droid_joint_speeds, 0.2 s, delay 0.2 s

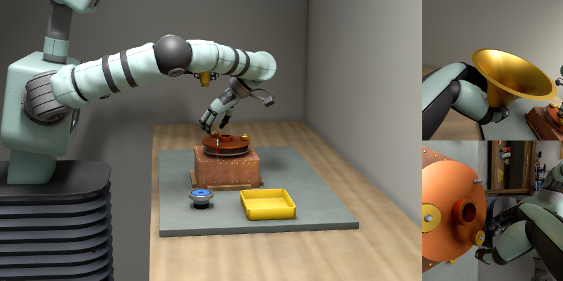R joints 118 40 -107 65 -73 131 -48, 495 -77 995, -19 51 -84, -88 -47 -9, 33, tips 13 16 105, 20 62 105, 5 62 105. L joints 17 74 14 106 139 -57 51, 498 303 1079, 0 -95 -31, -100 0 0, 28, tips 13 -18 104, 20 -59 105, 5 -60 105. Torso joints 187. Base. Camera 349 -1661 1363, 8 97 -25, 100 -9 -1

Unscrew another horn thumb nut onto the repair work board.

[-0.01, 0.02, 0.01, 0.04, 0.03, -0.05, 0.06, 0.59, 0.000, 0.000, 0.000, 0.000, 0.000, 0.000, 0.000, 0.000, 0.000, 0.00, 0.00, -0.01, 0.00, 0.00, 0.00, 0.00, 0.83, 0.000, 0.000, 0.000, 0.000, 0.000, 0.000, 0.000, 0.000, 0.000, 0.000, 0.000, 0.000, 0.00]
